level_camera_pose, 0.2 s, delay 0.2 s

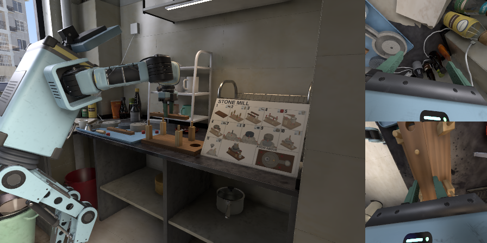R -75 189 1163, 0 100 0, 59 0 81, 35. L -704 83 1713, 17 91 38, -14 -36 92, 110. Base. Camera 363, 0 19 98, 100 -1 0
R481547541500600500559500581035 L324521678517591538486464592110 B500500500

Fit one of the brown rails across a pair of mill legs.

R475550534500600500559500581025
